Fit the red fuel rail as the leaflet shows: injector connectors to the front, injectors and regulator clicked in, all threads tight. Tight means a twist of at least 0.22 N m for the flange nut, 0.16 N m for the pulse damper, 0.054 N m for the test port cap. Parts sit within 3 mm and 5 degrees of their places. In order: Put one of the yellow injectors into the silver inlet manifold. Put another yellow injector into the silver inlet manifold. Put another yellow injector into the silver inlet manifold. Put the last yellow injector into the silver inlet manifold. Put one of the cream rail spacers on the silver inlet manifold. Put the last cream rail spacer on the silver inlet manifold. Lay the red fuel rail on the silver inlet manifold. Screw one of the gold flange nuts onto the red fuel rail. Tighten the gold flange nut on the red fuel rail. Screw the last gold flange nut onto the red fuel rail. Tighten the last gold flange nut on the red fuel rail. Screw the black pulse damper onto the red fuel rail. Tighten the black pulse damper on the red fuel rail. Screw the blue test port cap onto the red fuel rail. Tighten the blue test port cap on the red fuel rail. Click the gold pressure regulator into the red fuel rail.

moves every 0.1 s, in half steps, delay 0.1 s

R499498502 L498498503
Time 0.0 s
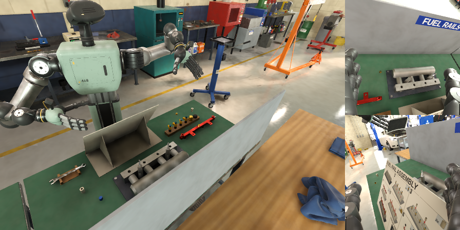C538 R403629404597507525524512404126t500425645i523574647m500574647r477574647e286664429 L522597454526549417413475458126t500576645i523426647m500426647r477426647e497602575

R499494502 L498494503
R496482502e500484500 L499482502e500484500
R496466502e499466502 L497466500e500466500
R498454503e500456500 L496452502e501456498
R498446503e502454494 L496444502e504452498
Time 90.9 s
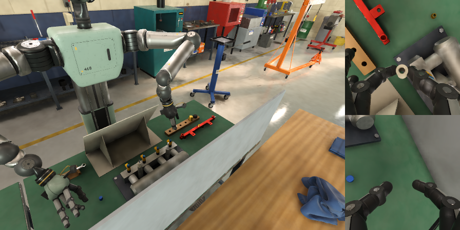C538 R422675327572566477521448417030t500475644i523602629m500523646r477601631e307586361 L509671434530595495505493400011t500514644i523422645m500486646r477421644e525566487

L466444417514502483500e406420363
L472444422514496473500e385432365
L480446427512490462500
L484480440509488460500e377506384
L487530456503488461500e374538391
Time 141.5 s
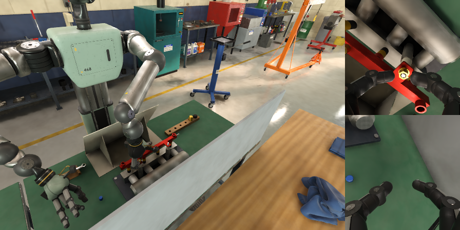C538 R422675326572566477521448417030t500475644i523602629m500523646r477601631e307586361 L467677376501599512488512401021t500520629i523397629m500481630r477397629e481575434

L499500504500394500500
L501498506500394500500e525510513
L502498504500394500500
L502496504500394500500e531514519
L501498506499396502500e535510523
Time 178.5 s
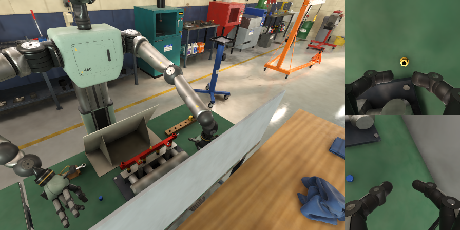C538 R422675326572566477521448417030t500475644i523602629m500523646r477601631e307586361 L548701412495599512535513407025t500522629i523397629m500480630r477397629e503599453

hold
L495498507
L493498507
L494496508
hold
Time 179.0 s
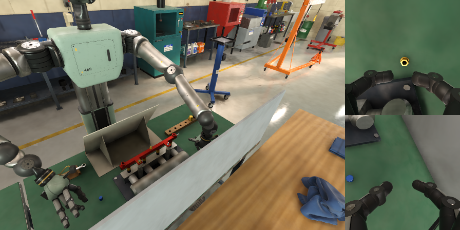C538 R422675326572566477521448417030t500475644i523602629m500523646r477601631e307586361 L548701412496599512534512407025t500522629i523397629m500480630r477397629e503599454

hold
hold
L497514508498528499500
L497528508498556499500
L497530508498566499500
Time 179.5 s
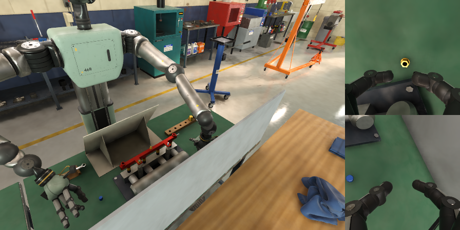C538 R422675326572566477521448417030t500475644i523602629m500523646r477601631e307586361 L548704412498599512521512403025t500522629i523397629m500480630r477397629e505598455

L497526505498564499500
L497520505500540500500e488518496
L498516503
L498514503
L499510504498500499500
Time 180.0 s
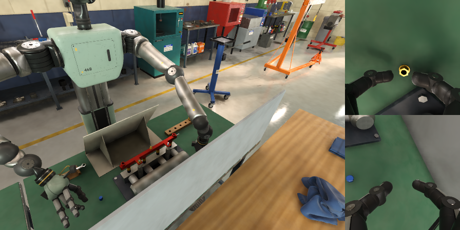C538 R422675326572566477521448417030t500475644i523602629m500523646r477601631e307586361 L548710412502599512484512402025t500522629i523397629m500480630r477397629e504600456

hold
hold
hold
hold
L499496504t500499500m500501500
L500496503502502501500t500496500m500505500
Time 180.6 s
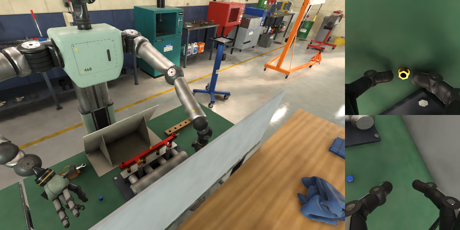C538 R422675326572566477521448417030t500475644i523602629m500523646r477601631e307586361 L548711412502599511484511402025t500522629i523397629m500480630r477397629e504602456

hold
Lt500496500m500505500
Lt500497500m500505500
Lt500497500m500505500
Lt500497500m500505500
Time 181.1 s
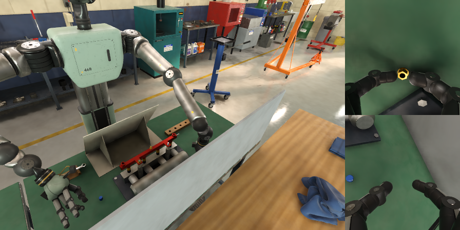C538 R422675326572566477521448417030t500475644i523602629m500523646r477601631e307586361 L548711412502599512483512402015t500518629i523397629m500486630r477397629e502603454

Lt500496500m500505500
Lt500496500m500505500
Lt500499498m500503498r500501501
Lt500498498i500502502m500505497r500504503
Lt500496498i500503503m500507497r500505505
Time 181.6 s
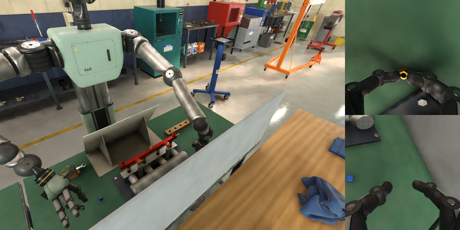C538 R422675326572566477521448417030t500475644i523602629m500523646r477601631e307586361 L548711412502599512483512402008t500515629i523398629m500490631r477398629e502603454

L498496506i500504503m500506498r500506505
L499480504500496500500i500503503m500506497r500506504
L502460501498490499500t500495497i500503503m500507496r500504503
L503436495498474496500t500494497i500505504m500509495r500505503
L504420488496456495500i500503503r500505503
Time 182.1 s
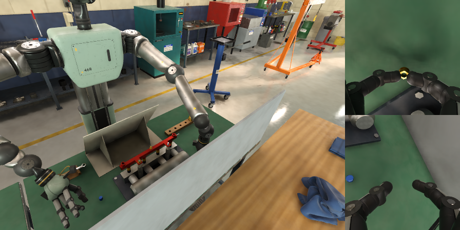C538 R422675326572566477521448417030t500475644i523602629m500523646r477601631e307586361 L549705411502599511489512401007t500515629i523402633m500490631r477406636e505599455

L498412482496436492500i500502501m500510494r500506504
L489412480494422491500t500493496i500501500m500511494r500505503
L480424483494418491500i500502502m500512493r500504503
L476436488493414493500t500492495i500506504r500504503
L473446490493412493500i500507504m500513492r500504502e512464514
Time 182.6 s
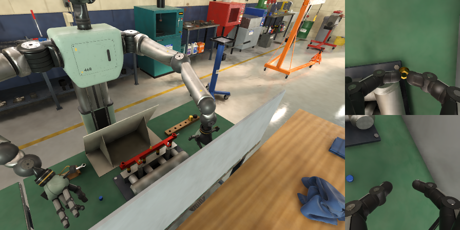C538 R422675326572566477521448417030t500475644i523602629m500523646r477601631e307586361 L546683405504600508554505416007t500515629i523407637m500491631r477413641e511586460

L470454491493414493500e510456507
L465460490492414494500t500490495i500505503m500515491r500503501e507462507
L464466492491414496500t500490494i500506503r500504502e507472510
L462472495491414496500e505476511
L461476497491414496500e501474506
